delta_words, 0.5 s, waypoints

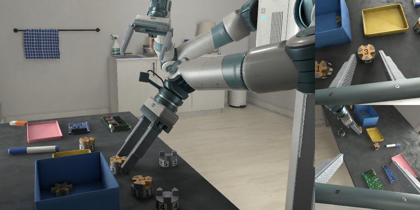R -53 83 1112, -26 66 -71, -97 -13 22, 128. L -82 318 738, -59 79 -19, -30 0 95, 60. Camera 345, 0 23 97, 100 0 0

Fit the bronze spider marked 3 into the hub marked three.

R right 0 tipaway 0 L right 1 up 28
